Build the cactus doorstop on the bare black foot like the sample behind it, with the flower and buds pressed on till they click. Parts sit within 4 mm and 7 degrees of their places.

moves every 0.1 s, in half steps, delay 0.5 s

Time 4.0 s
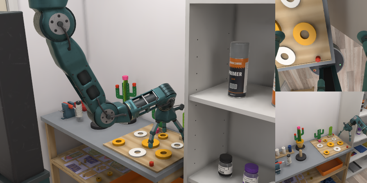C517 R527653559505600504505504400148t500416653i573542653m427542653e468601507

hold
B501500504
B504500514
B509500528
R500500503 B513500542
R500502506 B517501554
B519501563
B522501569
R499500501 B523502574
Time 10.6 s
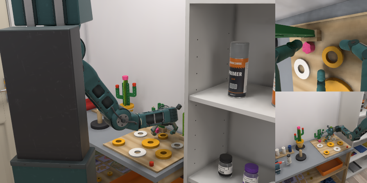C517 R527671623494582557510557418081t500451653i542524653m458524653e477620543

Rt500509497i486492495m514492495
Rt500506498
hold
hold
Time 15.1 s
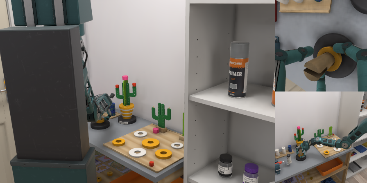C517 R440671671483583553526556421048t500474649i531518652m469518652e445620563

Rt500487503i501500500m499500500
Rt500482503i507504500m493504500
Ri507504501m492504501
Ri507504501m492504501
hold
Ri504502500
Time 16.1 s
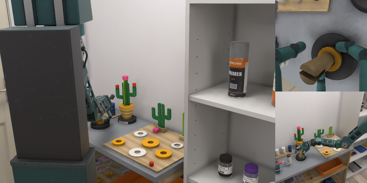C517 R440672671483583553526556421068t500457652i536521652m464521652e445620563

R503440494499500499500m502499500
R514450470497504497500
R529464442496508496500
R545478422494512495500
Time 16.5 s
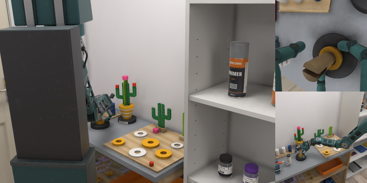C517 R440669671483583553526556421074t500456652i539523652m460523652e445620563

R560486414494514495500
R572494414493516493500
R579498418493516493500
R583502422493516493500
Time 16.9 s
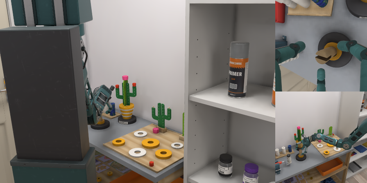C517 R442658667485584552526554420073t500456652i539522652m461523652e445622559

R586504427490518493500
R589506430488518495500
R592506433488518495500
R595506435486518495500
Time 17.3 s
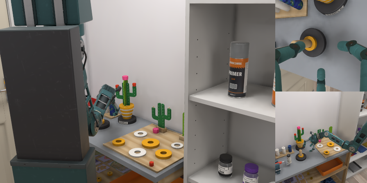C517 R456655649495587549519550415072t500456652i539522652m461523652e445628545

R597506440484518496500
R597506442482518499500
R598506444482518502500
R600506445482518502500
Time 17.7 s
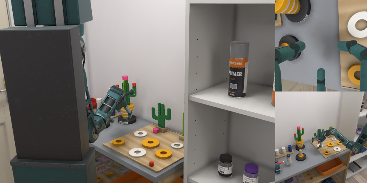C517 R474656633504590544510543410072t500456652i539522652m461522652e446630536

R598508447482516502500
R600508448479516505500
R601510449480516506500
R601512449482516508500
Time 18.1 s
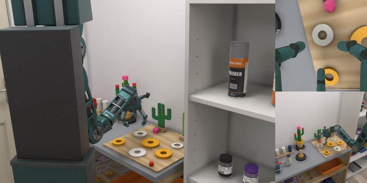C517 R495657620510594532498533405072t500456652i539522652m461522652e450630535

R600516451482516511500
R594526454482516511500
R583536460483514509500
R554544474489510506500
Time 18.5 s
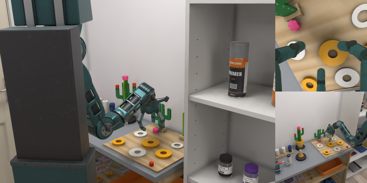C517 R517659608510598518486519403072t500456652i539522652m461522652e460627539

R526542486493506505500
R505528494
hold
R497502500
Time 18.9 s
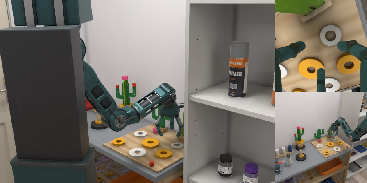C517 R537664598503600504473505404072t500456652i539522652m461522652e475621543

hold
R499502501t500503500i498499500m502499500
R500510503t500505500i496498500m504498500
R502522504i496498500
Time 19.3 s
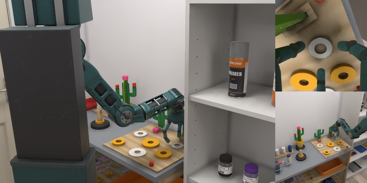C517 R543671595500600499470499405072t500456652i539522652m461522652e481617544

R501526501t500505500i496498500m504498500
R500524500t500505500i496498500m504498500
R500514500t500505500i496497500m504498500
Rt500505500i496497500m504498500
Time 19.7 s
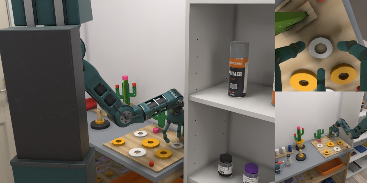C517 R542672595500600500470500405071t500457652i538522652m462522652e480617544

R500500500t500505500i496497500m504498500
Rt500505500i496498500m504498500
Rt500505500i496498500m504498500
Rt500501500i499499500m501500500
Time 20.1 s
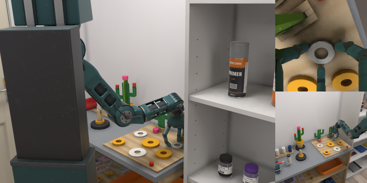C517 R543677595500600500470500405060t500464652i534519652m466520652e481617544

Rt500504498i494496498m506497498
Rt500505498i492496497m507496497
Rt500506498i492495497m508495497
Rt500505499
Ri493496498m507496498
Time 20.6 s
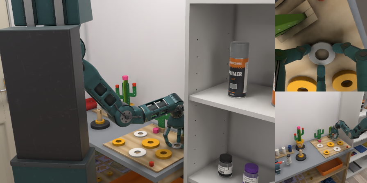C517 R543677595500600500470500405049t500469653i529517653m470517653e481617544

Rt500503499i492496498m508496498
Rt500504499i491495498m509495498
Ri490494497m510494497
Rt500506498i489494496m511494496
Ri488493496m512493496
